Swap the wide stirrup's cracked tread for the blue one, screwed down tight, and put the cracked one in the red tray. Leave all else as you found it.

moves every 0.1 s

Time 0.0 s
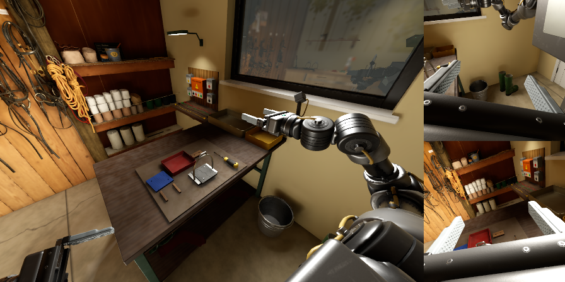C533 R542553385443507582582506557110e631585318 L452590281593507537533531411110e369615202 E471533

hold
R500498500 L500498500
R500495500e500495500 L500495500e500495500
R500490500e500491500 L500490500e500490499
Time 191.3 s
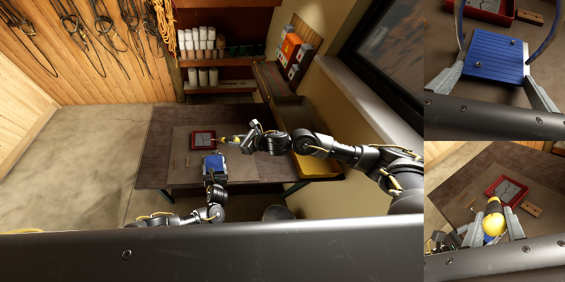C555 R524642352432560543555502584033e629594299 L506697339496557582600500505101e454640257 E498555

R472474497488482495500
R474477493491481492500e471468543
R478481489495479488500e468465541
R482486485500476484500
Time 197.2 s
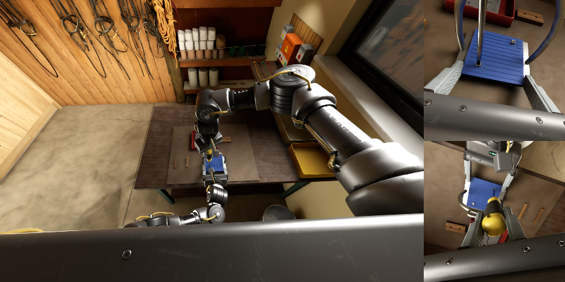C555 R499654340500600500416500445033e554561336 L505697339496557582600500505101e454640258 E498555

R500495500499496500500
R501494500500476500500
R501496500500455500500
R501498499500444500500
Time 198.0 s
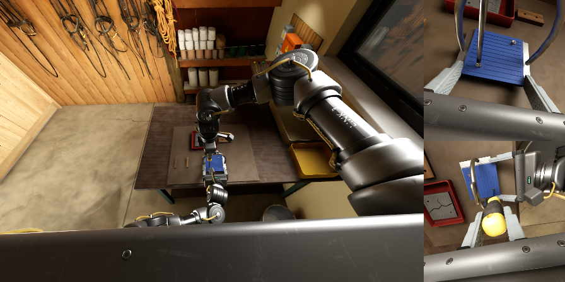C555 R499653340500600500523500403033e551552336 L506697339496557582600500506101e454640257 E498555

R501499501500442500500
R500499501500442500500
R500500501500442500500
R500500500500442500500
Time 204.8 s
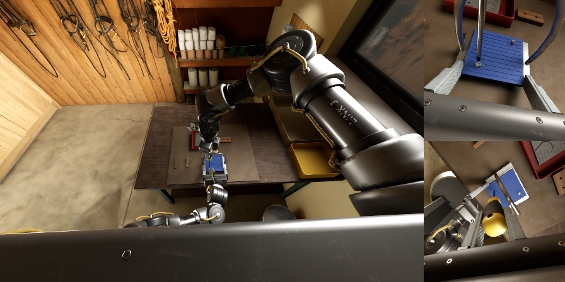C555 R499653341500600501519499598032e546543335 L506697339496557582600500505101e454640258 E498555

R500499499500442500500
R500499499500442500500e497497499
R500500499500446500500e500503500
R500500499500467500500
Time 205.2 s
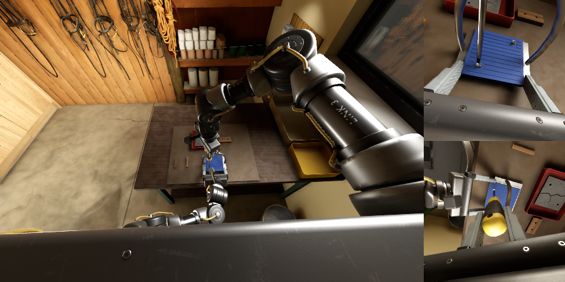C555 R499653340500600500442500582032e546543335 L506697339496557582600500505101e454640258 E498555

R500499500500488500500
hold
R500500500500500500500
hold
R500501500
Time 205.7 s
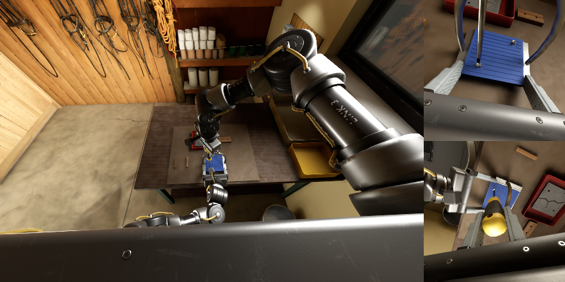C555 R499653340500600500439500579032e546543335 L506697339496557582600500505101e454640258 E498555

R500503500
R500505500
R500506500500504500500
R500504500500524500500
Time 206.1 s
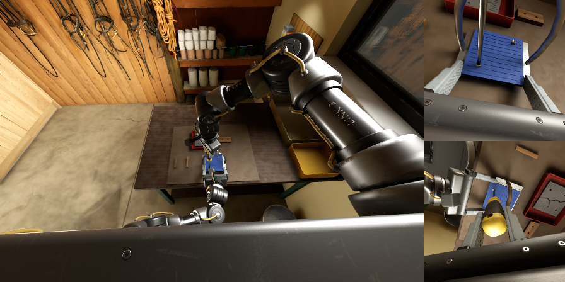C555 R499654341500600500444500583033e546545335 L506697339496557582600500505101e454640258 E498555

R500502500500545500500
R501502501500556500500
R502502501500559501500
R502502500500559501500
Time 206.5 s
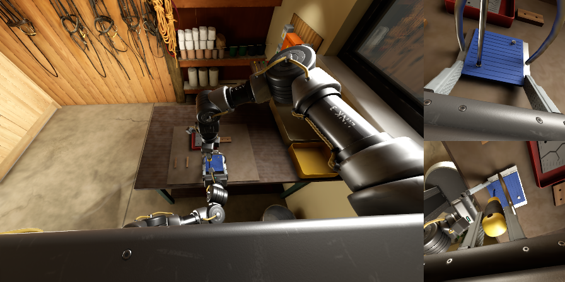C555 R499654341500600500522500597032e550551336 L506697339496557582600500505101e454640258 E498555

R501502500500559500500
R501502500500559500500
R501502500500558500500
R500502500500559500500
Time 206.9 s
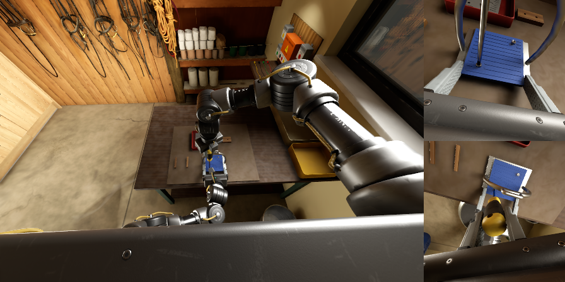C555 R499654340500600500589500546032e553558336 L506697339496557582600500505101e454640258 E498555

R500502500500559500500e502511499
R500502500500560500500e501505499
R500502500500559500500e499502500
R500502500500558500500e499501500
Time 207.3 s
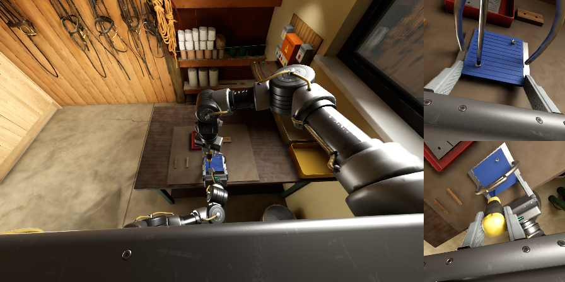C555 R499654341500600500592500461032e554561336 L506697339496557582600500505101e454640258 E498555

R500502500500558500500e499500500
R500502500500559500500e500501500
R500502500500559500500e500502500 L500500500
R500502500500559500500e500503500
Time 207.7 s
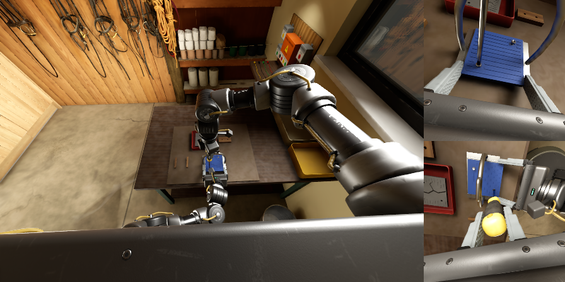C555 R499655340500600499529499404032e553561336 L506697339496557582600500505101e454640258 E498555

R499502500500560500500e498499500
R499502500501559500500
R500502500501559500500e501502500
R500502501500558501500e503504500
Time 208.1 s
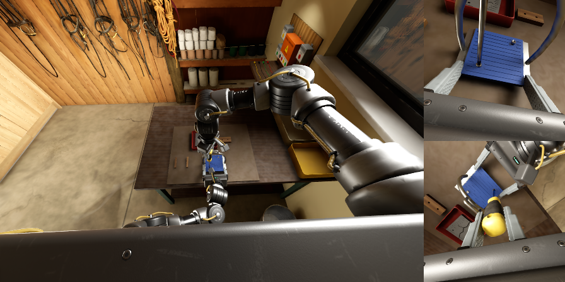C555 R499655340500600500445500416032e553561336 L506697339496557582600500505101e454640258 E498555

R501501501500554501500
R501497500500535500500e503502500
R500493500500510500500e500488501
R500494500500478500500e494479502
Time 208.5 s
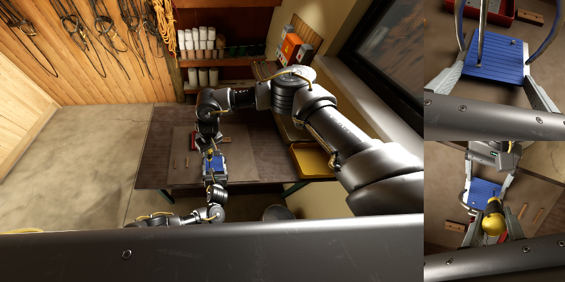C555 R499654340500600499420499440032e554562335 L505698339496557582600500506101e454640257 E498555

R500497499500454500500e495480501
R501499499500444500500
R500499500501443500500
R500500501501442500500
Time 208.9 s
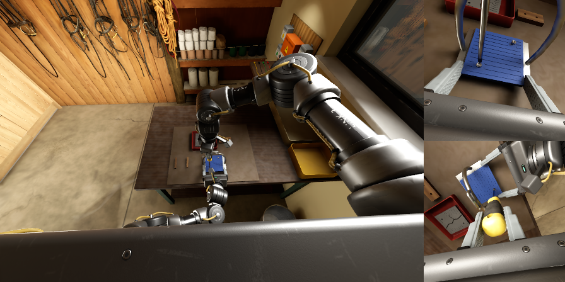C555 R499654340500600500490500401032e552555336 L505698339496557582600500506101e454640257 E498555

R501499501500441500500
R501499500500442500500
R500500500500441500500
R500500500500442500500
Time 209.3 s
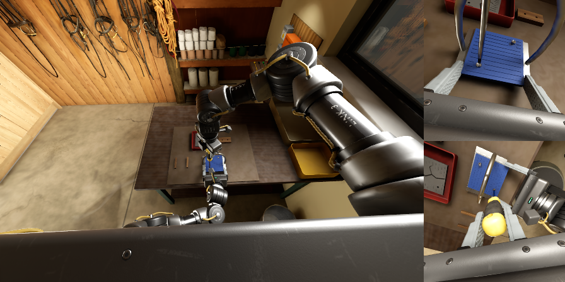C555 R499654340500600500570500429032e549550336 L506698339496557582600500506101e454640258 E498555

R500499501501442500500e489484497
R500499501501442500500
R499499500500442500500e496493499
R499499500500442500500e500501500
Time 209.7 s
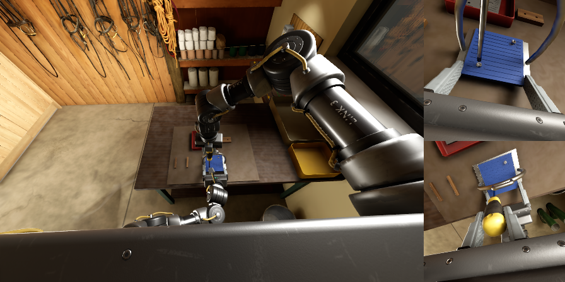C555 R499653341500600500600500507032e546544335 L506697339496557582600500505101e454640258 E498555

R500500501500442500500e500501500
R500500500500442500500e500500500
R499500500500441500500e500502500
R499500500500441500500e500500500
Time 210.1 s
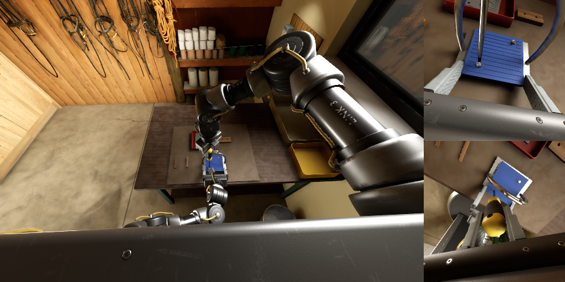C555 R499653341500600500559500581032e546544335 L506697339496557582600500505101e454640257 E498555

R499500499500442500500e500500500
R499499499500442500500e500501500
R500499499500442500500e500498500
R500500499500441500500e500499500
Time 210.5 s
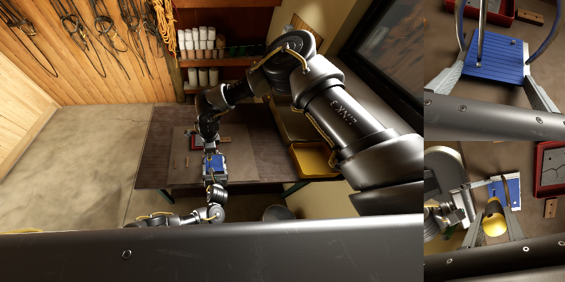C555 R499653340500600500476500597032e546544335 L506697339496557582600500506101e454640258 E498555

R500500499500446500500e500501500
R500499500500466500500
R500499500500487500500
hold
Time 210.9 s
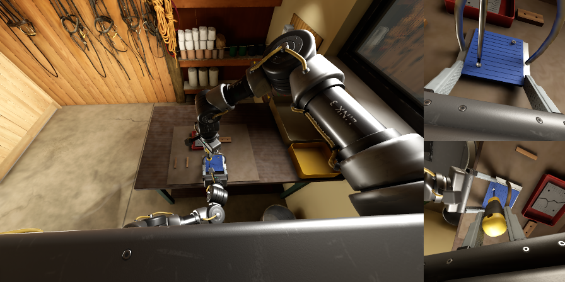C555 R499653340500600500438500579032e546544335 L506697339496557582600500506101e454640258 E498555

hold
R500501500
R500503499
R500506499
R500506500500504500500
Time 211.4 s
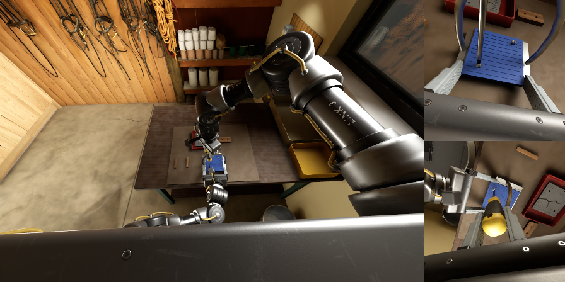C555 R499654340500600500439500579032e545545335 L506697339496557582600500506101e454640258 E498555

R500504500500524500500
R500502500500546500500
R501502501500556501500
R502502501500559501500
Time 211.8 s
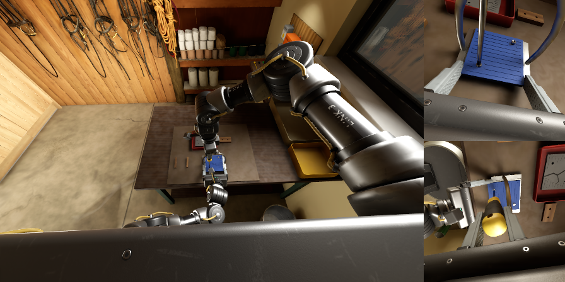C555 R499655341500600500490500599032e548550336 L506697339496557582600500505101e454640258 E498555

R502502501500559501500
R501502500500559500500
R500502500500559500500
R500502500500559500500
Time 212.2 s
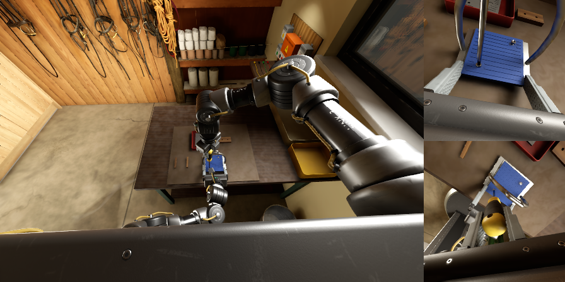C555 R499655340500600500569500572032e552557336 L506697339496557582600500505101e454640258 E498555

R501502500500560500500
R501502500500559500500e505512499
R501502500500558500500e500503500
R500502500500559500500e499501500
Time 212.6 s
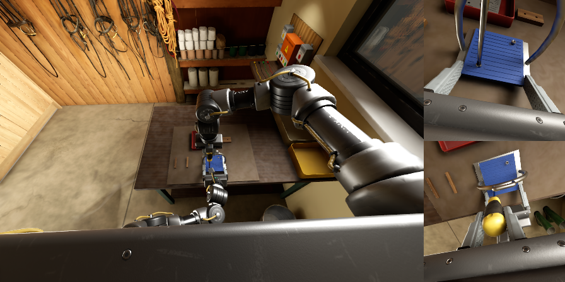C555 R499655340500600500600500493032e554561336 L505697339496557582600500505101e454640258 E498555

R500502499500559500500e499501500
R500502500500559500500e498500500
R500502500500559500500e500502500
R500502500500559500500e499502500
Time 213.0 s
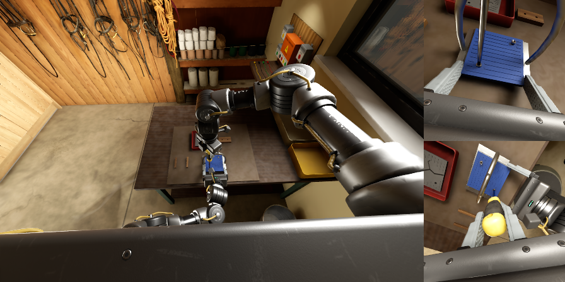C555 R499655340500600500558500419032e554561336 L506697339496557582600500505101e454640258 E498555

R500502500500559500500e499504500
R499502500500558500500e501501499
R499502500500559500500e502504499
R500502501500559500500e500501500
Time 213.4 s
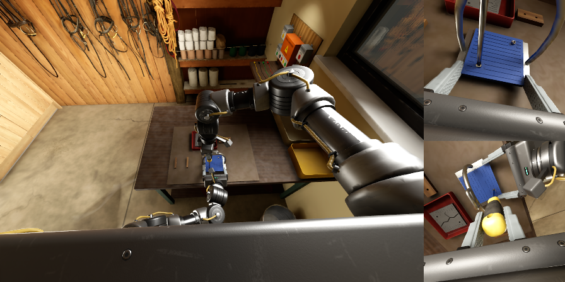C555 R499655340501600500475500403032e553562336 L506697339496558582600499506101e454640258 E498555

R500502500500559500500e502503500
R501501500500555500500
R501497500500534500500e503502500
R501493500500509500500e501490501
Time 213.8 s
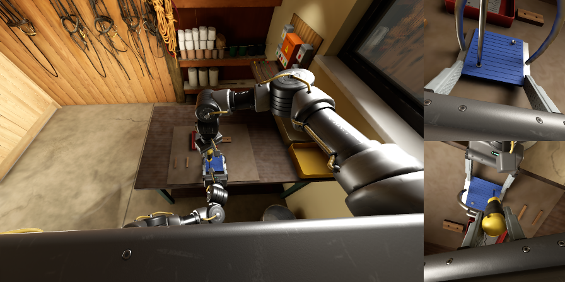C555 R499655340500600499417500444032e555563335 L506697339496557582600500505101e454640258 E498555

R501494500500478500500e496480502
R500497499500454500500e495480501
R500499499500444500500
R500499500500442500500
